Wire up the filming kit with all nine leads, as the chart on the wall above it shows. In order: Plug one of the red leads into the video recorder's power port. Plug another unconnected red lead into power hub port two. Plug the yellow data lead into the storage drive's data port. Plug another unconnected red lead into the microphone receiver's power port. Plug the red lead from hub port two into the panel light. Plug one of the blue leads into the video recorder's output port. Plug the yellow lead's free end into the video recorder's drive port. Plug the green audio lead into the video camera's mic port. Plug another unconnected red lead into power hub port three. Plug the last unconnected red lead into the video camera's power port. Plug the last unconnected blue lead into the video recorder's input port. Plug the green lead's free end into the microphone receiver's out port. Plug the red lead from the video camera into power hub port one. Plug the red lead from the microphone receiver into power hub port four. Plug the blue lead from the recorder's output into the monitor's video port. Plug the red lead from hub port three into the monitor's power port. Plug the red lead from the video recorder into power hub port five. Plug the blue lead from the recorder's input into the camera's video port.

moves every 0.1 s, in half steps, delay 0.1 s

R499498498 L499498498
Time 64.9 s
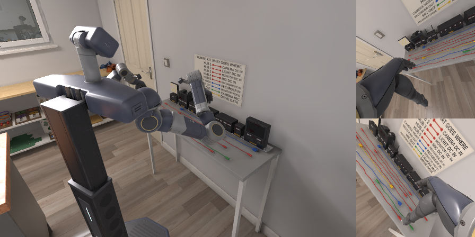C529 R525629522500600500552500585096t515488623i521606624m504606625r487607622l472604602e528624438 L427630576500600500448500415096t515512623i521394624m504394625r487393622l472396602e350624545

Lm500502500
Li498500500m500519499r500511501l500502501
Li496500500m500544485r500542494l502524507
Li495500500m501554462r502563467l506554496
Lm502540457r503549448l507560468
Li498500500m502516470l505537455
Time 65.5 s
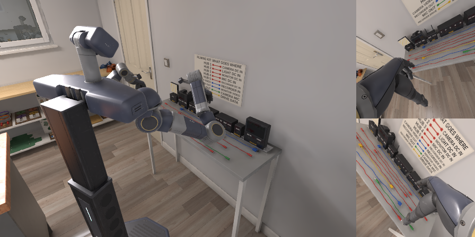C529 R525629522500600500552500585096t515488623i521606624m504606625r487607622l472604602e528624438 L427630576500600500448500415076t515512623i517395624m505448598r489451601l476439605e350624545

Lm501504488r501503481l501510466
Lm500501494l500500486
Lm500500496r500500498l500498495
Rm500498500 Lm500500497r500499496l500499497
Ri498500500m500481499r500489501l500498501
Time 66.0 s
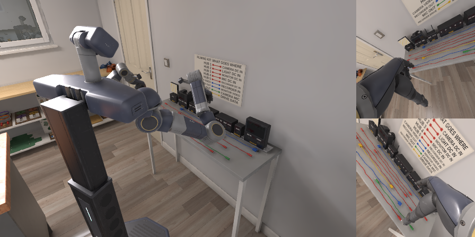C529 R525629522500600500552500585096t515488623i521606624m504606625r487607622l472604602e528624438 L427630576500600500448500415072t515512623i515394624m506456575r490460569l478461561e350624545

Ri496500500m500456485r500458494l502476507 Lr500500498
Ri495500500m502446462r502437467l506446496 Lr500500499
Rm502460457r503451448l507440468
Ri498500500m502484470l505463455
Rl501490466
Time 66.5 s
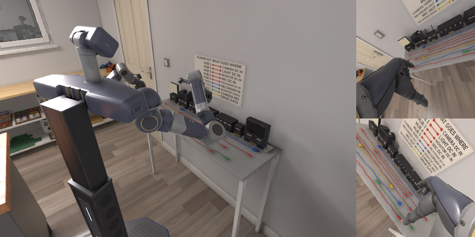C529 R525629522500600500552500585072t515488623i516604624m506545585r490540580l478541585e528624438 L427630576500600500448500415072t515512623i515394624m506457575r490460566l478461560e350624545

Rm500499494l500500486
Rm500500496r500500498l500502495
R497494499m500500497r500501496l500501497 L497494497
R497480497e501482502 L497480497e500482500
R499466496r500500498e500466500 L499466498e502466499
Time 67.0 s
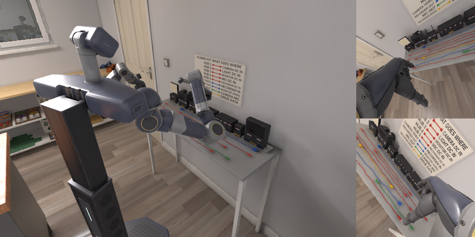C529 R525628522500600500552500585072t515488623i515606624m506544575r490540568l478539560e528624439 L427629576500600500448500415072t515512623i515394624m506457575r490460566l478461560e350624545

R499460498r500500499e497460499 L499462498e502460499
R499470498e498470501 L499470496e502468499
R499484498e498484501 L499482498e500484500
hold
hold
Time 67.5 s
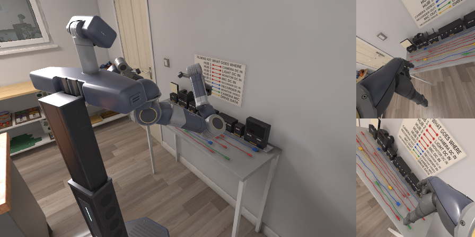C529 R525621522500600500552500585072t515488623i515606624m506544575r490540566l478539560e528616438 L427622576500600500448500415072t515512623i515394624m506457575r490460566l478461560e350616545

hold
hold
hold
L500498496
L509498496500498496500e513510500
L520496497500494489500e528524496
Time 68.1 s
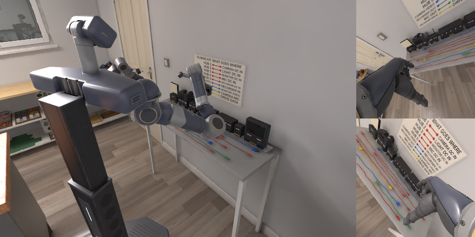C529 R525621522500600500552500585072t515488623i515606624m506544575r490540566l478539560e528616438 L428622576500600500448500415072t515512623i515394624m506457575r490460566l478461560e350616545

L533494496498490484500e540538492
L543496495497486480500e555546486
L546502491495482476500e566556475
L547512489490476474500e571564463
L542526486486470475500e575568450
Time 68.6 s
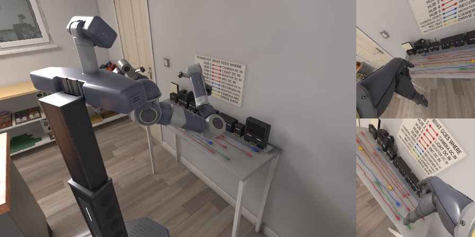C529 R525621522500600500552500585072t515488623i515606624m506544575r490540566l478539560e528616438 L439622575519598498460506409072t515512623i515394624m506457575r490460566l478461560e362627542

L532542484482466479500e574570436
L522560479478462482500e567568422
L507580474475458490500e554564411
L492596467473456497500e541558404
L475606462476456505500e527550402
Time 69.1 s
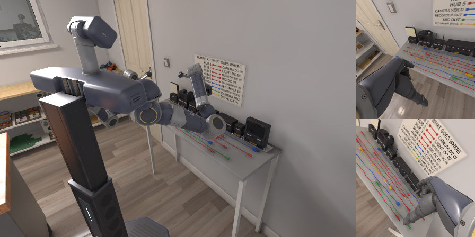C529 R526621522500600500552500585072t515488623i515606624m506544575r490540566l478539560e528616438 L446638569537592488495490401072t515512623i515394624m506457575r490460566l478461560e381645523

L459610458480458514500e511542404
L447606456482460520500e499532413
L437596457485464523500e488524423
L432582461490468525500e482518434
L436566466494474524500e480512448
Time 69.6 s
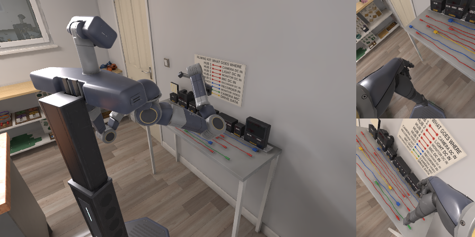C529 R526621522500600500552500585072t515488623i515606624m506544575r490540566l478539560e528616438 L433667558528595485534475409072t515512623i515394624m506457575r490460566l478461560e383656497

L445550474497482520500e482508462
L458532484499488515500e486504475
L475516490499492509500
L490506495
hold
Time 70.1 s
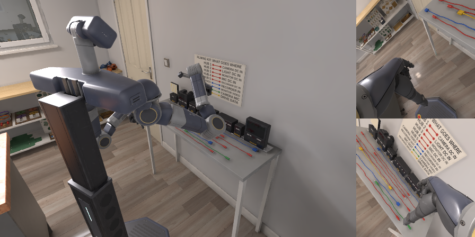C529 R526621522500600500552500585072t515488623i515606624m506544575r490540566l478539560e528616438 L421677552516598486550479416072t515512623i515394624m506457575r490460566l478461560e378658487

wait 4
L497498499
hold
L497498499
hold
hold
R496498500
R493498505503502501500
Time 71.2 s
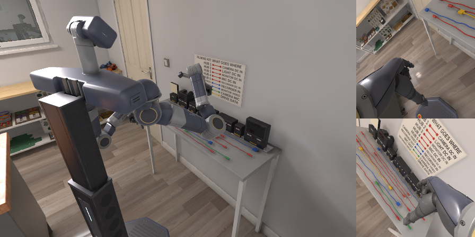C529 R526621522500600500552500585072t515488623i515606624m506544575r490540566l478539560e528616438 L421677552516598486550479416072t515512623i515394624m506457575r490460566l478461560e378658487

R486498514508504504500e487518518
R479500523511508507500e475534531
R471504530514512510500e465544539
R466508534516516513500e454554543
R461516534515522518500e440562546
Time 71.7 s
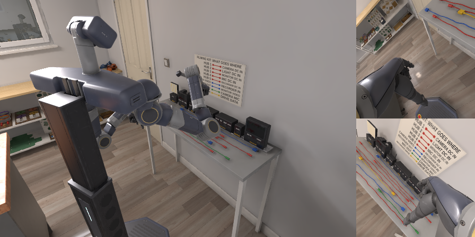C529 R521621528494599510559496581072t515488623i515606624m506544575r490540566l478539560e523622444 L421677552516598486550479416072t515512623i515394624m506457575r490460566l478461560e378658487

R460528530515528522500e426566543
R459542522512532526500e415570534
R461558510507536525500e405570525
R463576497500538523500e400566512
R465590481494542524500e397560498
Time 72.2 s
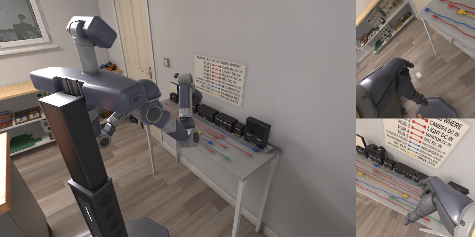C529 R509635535475594524582507557072t515488623i515606624m506544575r490540566l478539560e496644454 L421677553516598485550479416072t515512623i515394624m506457575r490460566l478461560e378658487

R468598465486544520500e400552484
R470604449482542515500e408544472
R476602436478542510500e417538461
R483596425476538505500e430528456
R490582423476534498500e445522455
